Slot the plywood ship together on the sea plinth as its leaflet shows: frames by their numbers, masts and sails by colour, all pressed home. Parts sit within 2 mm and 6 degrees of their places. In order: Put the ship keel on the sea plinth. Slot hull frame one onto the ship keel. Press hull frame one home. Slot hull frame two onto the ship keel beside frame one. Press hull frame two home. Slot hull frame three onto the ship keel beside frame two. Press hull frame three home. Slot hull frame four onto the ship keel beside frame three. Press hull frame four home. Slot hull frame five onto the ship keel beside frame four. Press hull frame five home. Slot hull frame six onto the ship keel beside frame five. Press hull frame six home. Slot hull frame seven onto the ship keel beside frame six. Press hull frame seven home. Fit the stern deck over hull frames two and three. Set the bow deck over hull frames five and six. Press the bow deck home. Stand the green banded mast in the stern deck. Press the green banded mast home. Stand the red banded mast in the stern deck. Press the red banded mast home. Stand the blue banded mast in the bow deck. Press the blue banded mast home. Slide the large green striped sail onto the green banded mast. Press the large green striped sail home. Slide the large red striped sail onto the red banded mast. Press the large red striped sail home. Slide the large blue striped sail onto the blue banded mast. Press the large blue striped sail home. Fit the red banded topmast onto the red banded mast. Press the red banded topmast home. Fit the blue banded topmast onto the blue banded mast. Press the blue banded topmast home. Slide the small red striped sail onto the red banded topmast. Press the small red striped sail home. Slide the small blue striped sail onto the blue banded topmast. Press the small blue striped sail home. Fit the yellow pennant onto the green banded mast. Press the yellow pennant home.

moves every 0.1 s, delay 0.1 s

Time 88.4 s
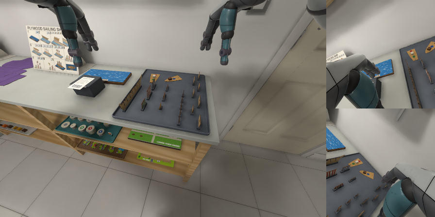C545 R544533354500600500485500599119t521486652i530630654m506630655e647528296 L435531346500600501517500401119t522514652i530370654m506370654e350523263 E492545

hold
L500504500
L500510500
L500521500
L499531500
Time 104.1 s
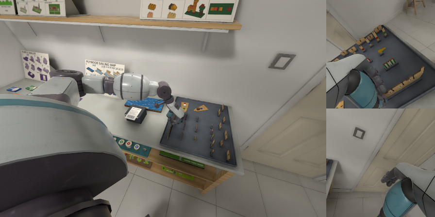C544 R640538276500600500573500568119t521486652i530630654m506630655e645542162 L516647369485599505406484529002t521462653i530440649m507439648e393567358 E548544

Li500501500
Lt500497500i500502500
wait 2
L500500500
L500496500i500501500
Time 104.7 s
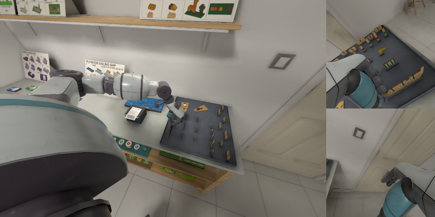C544 R640538276500600500573500568119t521486652i530630654m506630655e645542162 L516647369485599505406484529000t521460653i530440650m507439648e393567358 E548544

L500491500
L500486500500501500500
L500482500500502500500
L500473501500503500500
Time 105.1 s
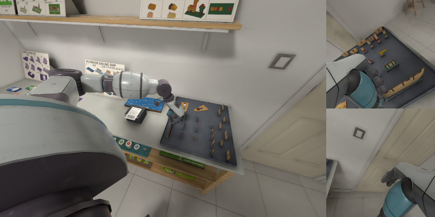C544 R640538276500600500573500568119t521486652i530630654m506630655e645542162 L516642369485599505406484530001t521460653i530440651m507439648e392566358 E548544

L499464502500505501500
L496454505500508500500
L491449509499511500500
L485451515499515500500
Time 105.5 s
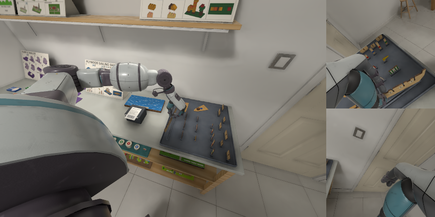C544 R640538276500600500573500568119t521486652i530630654m506630655e645542162 L514624371486599507410484540001t521460653i530440651m507439648e391560359 E548544

L481458520500518501500e499486502
L476468526500520501500
L472477530499520501500
L470486532499520501500
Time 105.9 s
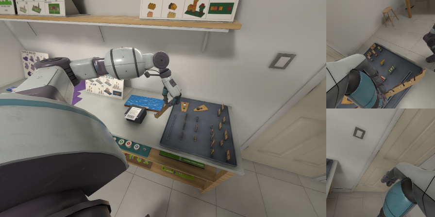C544 R640537275500600500573500568119t521486652i530630654m506630655e645542162 L505610380488599511424484563001t521460653i530440651m507439648e389554359 E548544

L470493531500520501500
L470499531500520501500
L470503531500520501500
L469507532500520501500
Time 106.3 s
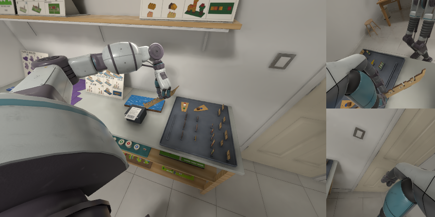C544 R640537275500600500573500568119t521486652i530630654m506630655e645542162 L492608393492599514444485582001t521460653i530440651m507439648e389554359 E548544

L469509533500520501500
L469511532500520501500
L470513531501520501500
L471516530501520502500
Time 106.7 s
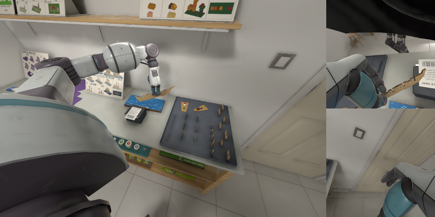C544 R640537275500600500573500568119t521486652i530630654m506630655e645542162 L481611404496599515466485593001t521460653i530440651m507439648e390555359 E548544

L471520529501520502500e508506504
L472525528501520501500
L474528527501520501500
L476531524501520501500
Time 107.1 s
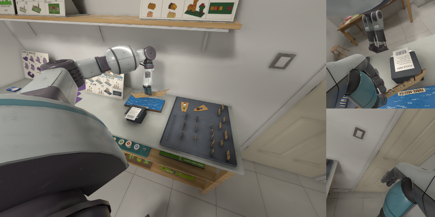C544 R640537275500600500573500568119t521486652i530630654m506630655e645542162 L469621417501599516497484599001t521460653i530440651m507439648e393559361 E548544

L479531521501520502500
L482529517501517502500
L487526513501514501500
L490522510501508501500
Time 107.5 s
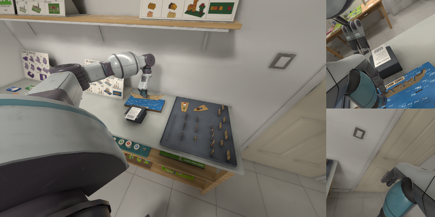C544 R640537275500600500573500568119t521486652i530630654m506630655e645542162 L461632424504599515521484596001t521460653i530440651m507439648e396563361 E548544

L494519506501504501500
L497513502
hold
hold
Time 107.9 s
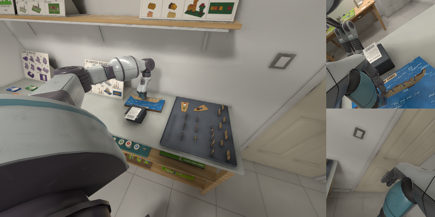C544 R640537275500600500573500568119t521486652i530630654m506630655e645542162 L460638426504599515525484596001t521460653i530440651m507439648e397565361 E548544

hold
L501502501500499501500
L501504502500497502500
L501505503500497503500
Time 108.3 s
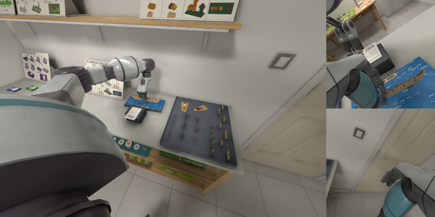C544 R640537275500600500573500568119t521486652i530630654m506630655e645542162 L460638426503599516523484596001t521460653i530440651m507439648e398566362 E548544

L501504503499497504500
L502504502499497503500
L502505502500497502500
L500504501
